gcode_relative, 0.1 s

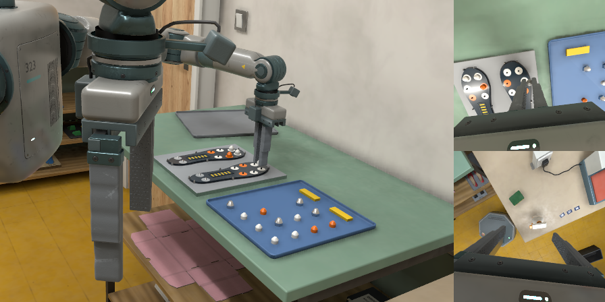R 394 -455 321, 0 0 -100, 0 -100 0, 128. L 565 433 62, 0 0 -100, 57 -82 0, 15. Base. Camera 504 -921 595, -2 93 -36, 100 5 7

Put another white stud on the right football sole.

T2 G91 G1 X-12.4 Y16.5 Z-0.1 A0.0 B0.0 C0.0 S0.0
